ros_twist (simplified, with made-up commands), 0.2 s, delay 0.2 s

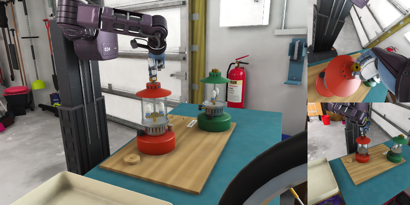R 445 -175 1118, -1 1 -100, -51 86 2, 19, tips 12 22 104, 20 54 106, 5 53 105, -9 36 47, -18 35 42. Base. Camera 870 -968 1281, -46 84 -28, 88 47 -4

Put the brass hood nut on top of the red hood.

twist: {linear: {x: -0.001, y: 0.004, z: 0.003}, angular: {x: 0.00, y: 0.00, z: 0.00}}
gripper: {position: 0.004}
thumb: {thumb_x: 0.000, thumb_y: 0.000, thumb_z: 0.000}
index: {index_x: 0.000, index_y: 0.000, index_z: 0.000}
middle: {middle_x: 0.001, middle_y: 0.006, middle_z: 0.005}
ring: {ring_x: 0.000, ring_y: 0.000, ring_z: 0.000}
little: {little_x: 0.000, little_y: 0.000, little_z: 0.000}
cmd_vel: {linear: {x: 0.000, y: 0.000}, angular: {z: 0.00}}
